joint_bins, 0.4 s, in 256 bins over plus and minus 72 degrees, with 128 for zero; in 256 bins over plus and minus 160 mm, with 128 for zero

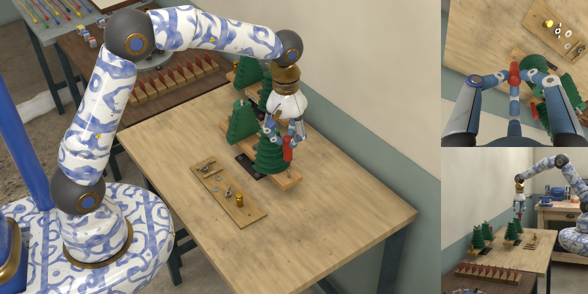R joints -22 27 -14 91 7 62 -105, 539 99 191, 1 0 -100, -36 93 0, 19, tips 0 -18 146, 15 9 146, -14 8 146. Torso joints 534. Base. Camera 257 -822 1040, 10 74 -67, 97 -21 -10

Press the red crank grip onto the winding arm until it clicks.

129 133 129 132 129 120 127 6 128 128 128 128 128 128 128 128 128 128 128 128 128
